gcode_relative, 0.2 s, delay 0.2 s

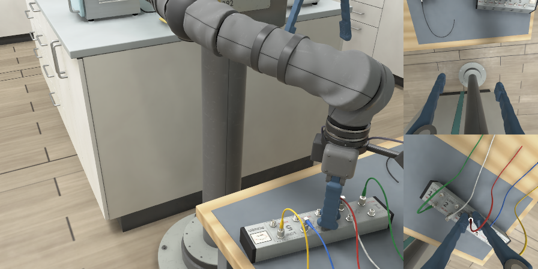R 716 -180 55, 0 0 -100, 64 -77 0, 10. L 416 2 262, 0 0 -100, -24 -97 0, 124. Camera 1103 -607 546, -77 37 -52, 43 90 -1

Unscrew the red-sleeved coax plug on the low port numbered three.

T1 G91 G1 X0.0 Y0.0 Z0.0 A0.0 B0.0 C0.0 S20.3
